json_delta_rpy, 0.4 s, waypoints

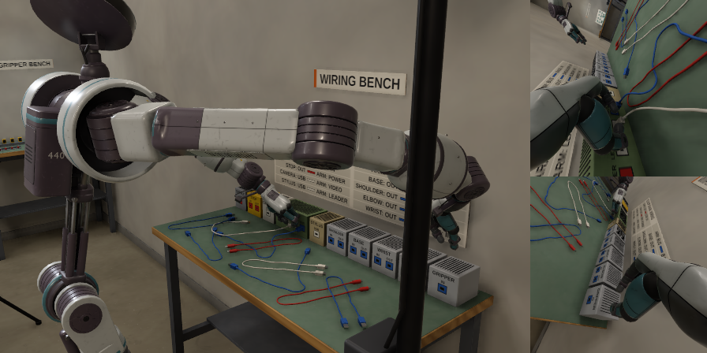R 762 -583 206, 37 -10 -92, 27 96 0, 14, tips 21 34 153, 23 83 155, 8 54 93. L 776 95 47, 53 -11 -84, 4 99 -10, 14, tips 24 -34 133, 26 -82 136, 9 -54 93. Base. Camera -370 -1276 739, 58 77 -27, 80 -60 -2

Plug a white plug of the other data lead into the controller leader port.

{"right": {"position": {"x": -0.5, "y": 0.1, "z": 0.6}, "thumb": {"thumb_x": 0.0, "thumb_y": 0.5, "thumb_z": 0.0}, "index": {"index_x": -0.1, "index_y": -0.1, "index_z": -0.1}, "middle": {"middle_x": -0.2, "middle_y": 0.2, "middle_z": -0.5}}, "left": {"position": {"x": -40.4, "y": -29.6, "z": 32.0}, "rotation": {"roll": 0.5, "pitch": 0.0, "yaw": -5.7}, "thumb": {"thumb_x": 0.0, "thumb_y": 0.1, "thumb_z": 0.0}, "index": {"index_x": 0.0, "index_y": -1.0, "index_z": 0.0}, "middle": {"middle_x": 0.0, "middle_y": 0.0, "middle_z": 0.1}}}
